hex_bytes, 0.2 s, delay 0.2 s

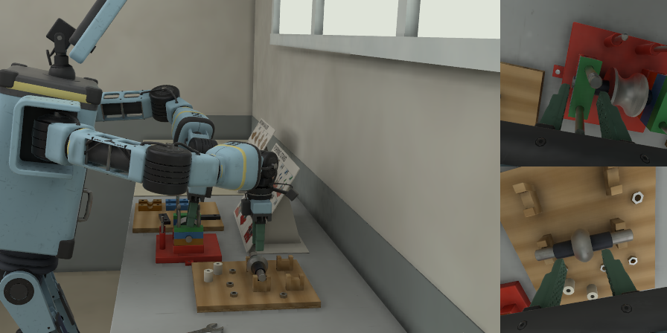R 34 527 1482, 0 100 -1, 14 -1 -99, 47. L -159 532 1673, -16 99 -3, -14 0 99, 36. Base. Camera 648, 1 22 98, 100 -3 0

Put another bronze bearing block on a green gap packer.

8008008008008008009308308F458A80F814801AB2800800800
